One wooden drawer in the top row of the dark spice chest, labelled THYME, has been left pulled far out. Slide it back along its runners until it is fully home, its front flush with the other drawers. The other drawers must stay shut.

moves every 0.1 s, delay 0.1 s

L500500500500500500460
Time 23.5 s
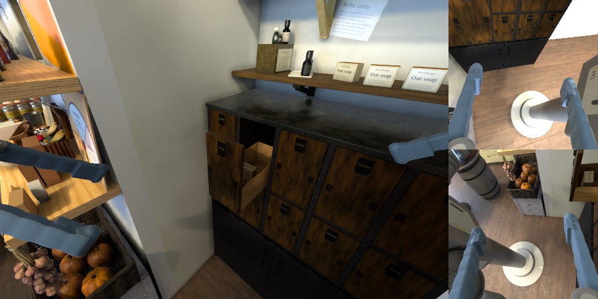C530 R557534295425562522538514591124e641569280 L457546296567568530545495411124e367572281

L502503505500499500460
L505507513501498501460
L510514524501497501500
L514521534502495502460
L517528542503494503460
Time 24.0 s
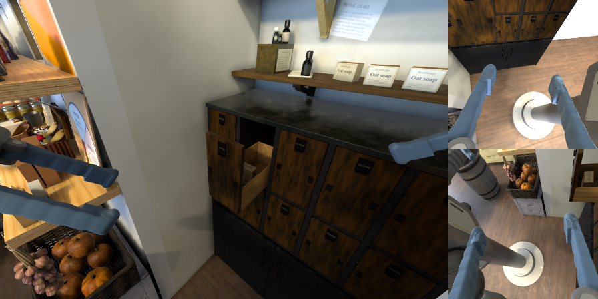C530 R557534295425562522538514591124e641569280 L459550303565568533548496412077e368573282

L519533546503493503460e510516508
L520537548504492503460e512519508
L520539549504492503463e513521508
L519541548504492503500e513520507
L519542548504492503500e514520507
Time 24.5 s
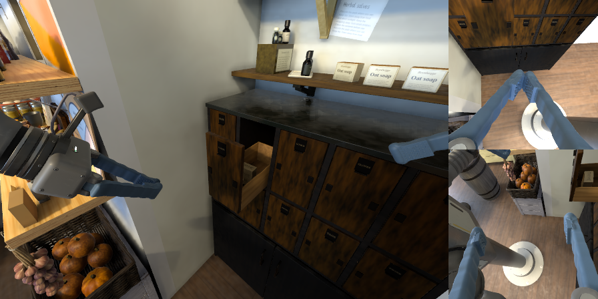C530 R557534294425562522538514591124e641569280 L468565323558570542557502418000e373580285

L519543547504492503500e516521508
L519543546504492503500
L520543546504492503500
L521542546504492503500
L522541547504492503500e521512512
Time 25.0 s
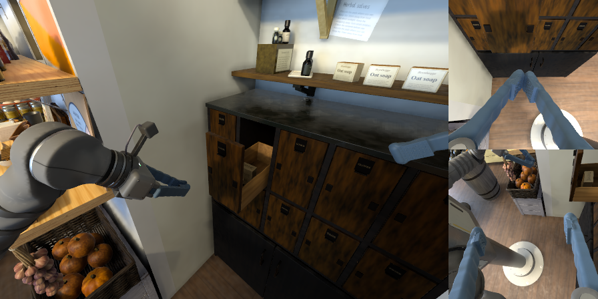C530 R557534294425562522538514591124e641569280 L476583343550570551565509425000e381589289

L523540548504492503500e517500514
L523536546503492503500e516495516
L522531542503493503500e516490517
L520524535503495502500e515489516
L516517528502496501500e510486513
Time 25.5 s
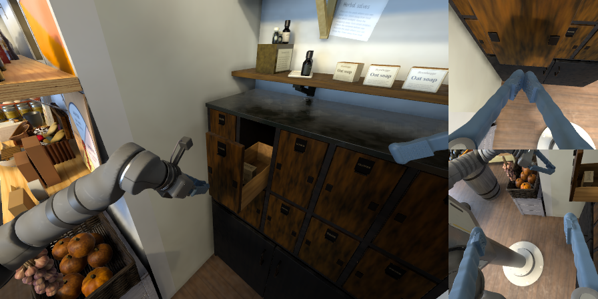C530 R557534295425562522538514591124e641569280 L486598361541570558572515432000e388587296

L510510518502497501500e506488509
L505505510
hold
hold
hold
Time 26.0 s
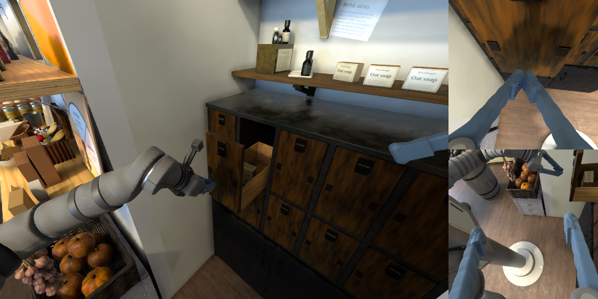C530 R557534295425562522538514591124e641569280 L488601366539569561574516434000e390584298

L501499501
L508500508
L515500516
L521500523500500499500e521496514
L524500527e521490516
L527499530501500498500e524490516
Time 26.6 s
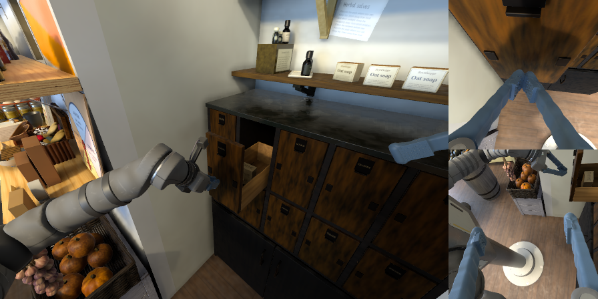C530 R557534294425562522538514591124e641569280 L493601371539569560574516434000e396583302

L530499533501501498500
L535499538502501497500
L540499544502501496500e540492518
L542499547502500496500e544491518
L543499547502500496500
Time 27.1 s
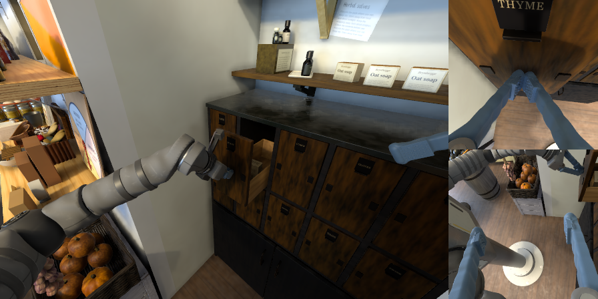C530 R557534294425562522538514591124e641569280 L507601386542568560573514433000e411579310

L541499546
L538498542503500497500
L533498537
L529498531
L524498526
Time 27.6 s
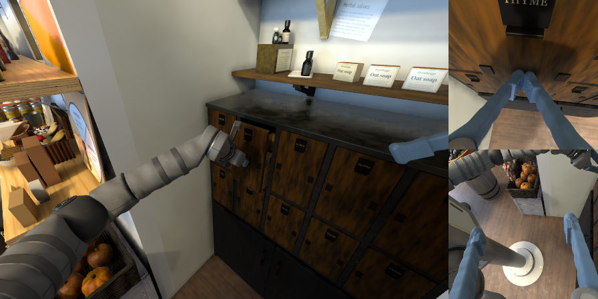C530 R557534295425562522538514591124e641569280 L522601403544565561574512434000e430577314

L520498522
L516498517
L513498514
hold
L507498508
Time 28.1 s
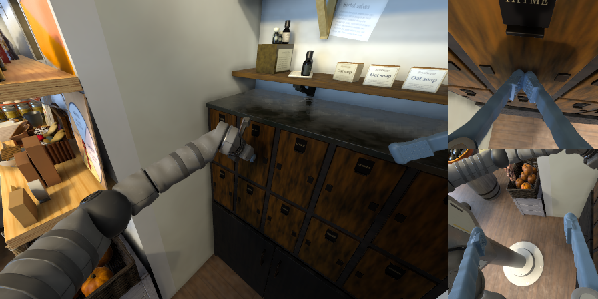C530 R557534294425562522538514591124e641569281 L528601410544565562574512434000e438575315

hold
hold
hold
L496497496501500500540
L484496482501500500540
L470495467500500500540
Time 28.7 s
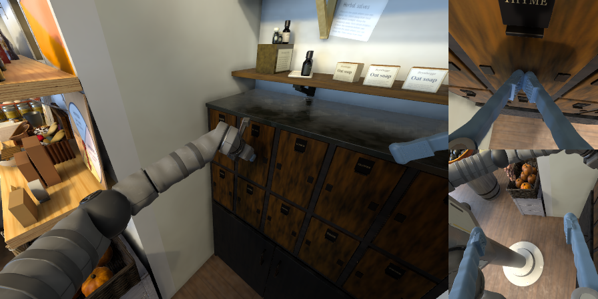C530 R558534295425562522538514591124e641569280 L527600408545564562574513434000e435576315

L460495456500500499540
L460494457500500499540
L466493462499501500540
L474494471499501500540
L483495481499501500540
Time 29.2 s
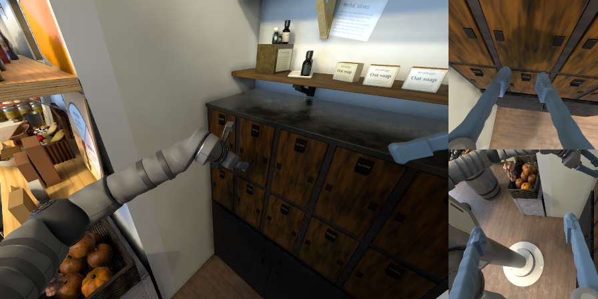C530 R557534295425562522538514591124e641570281 L512597392545564562574513434045e413578311

L490498489499500500540
L496499495500500501540
L499499499500500501539
hold
hold
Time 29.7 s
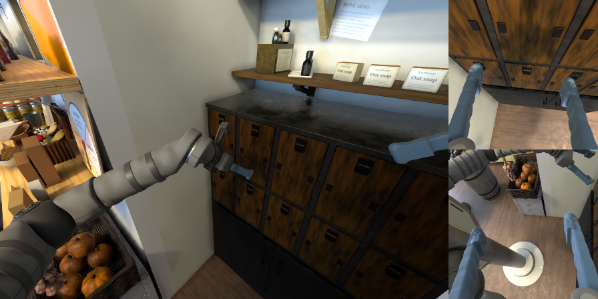C530 R557534294425562522538514591124e641569280 L510597389545564562574513434124e410578310

hold
hold
hold
hold
hold
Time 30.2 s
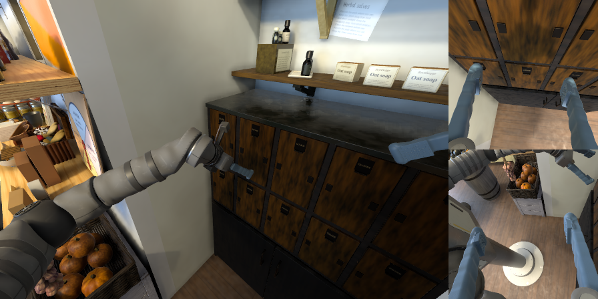C530 R557534295425562522538514591124e641569280 L510597389545564562574513434124e410577310

hold
hold
hold
hold
hold
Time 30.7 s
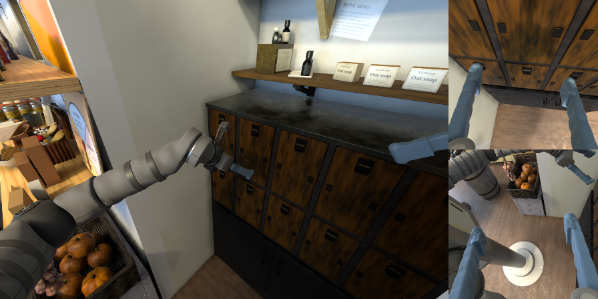C530 R557534295425562522538514591124e641569280 L510597389545564562574513434124e410577310

done
